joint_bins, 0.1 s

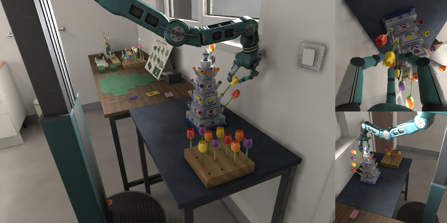R joints 10 50 47 8 -77 -147, 637 -13 263, -16 50 -85, -76 48 43, 38, tips 0 -27 153, 24 14 153, -23 14 152. Torso joints 845. Base. Camera 138 -882 608, 18 87 -46, 97 -23 -7

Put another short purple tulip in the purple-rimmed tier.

131 128 135 126 121 129 68 128 128 128 128 128 128 128 128 128 128 128 128 128
